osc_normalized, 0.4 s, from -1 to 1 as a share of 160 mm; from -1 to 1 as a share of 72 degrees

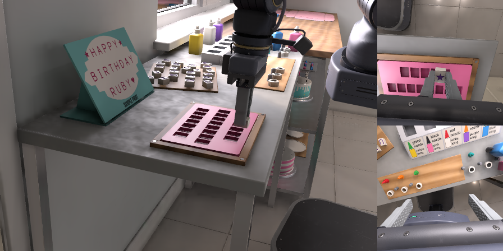R 365 -95 270, 0 0 -100, 0 -100 0, 110. L 242 572 56, 0 0 -100, -14 99 0, 19. Camera 16 1236 322, 42 -82 -39, -88 -48 6

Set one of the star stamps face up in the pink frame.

[0.000, 0.000, 0.000, 0.000, 0.000, 0.000, -1.00, -0.017, 0.014, -0.028, -0.002, 0.000, 0.015, 0.76]
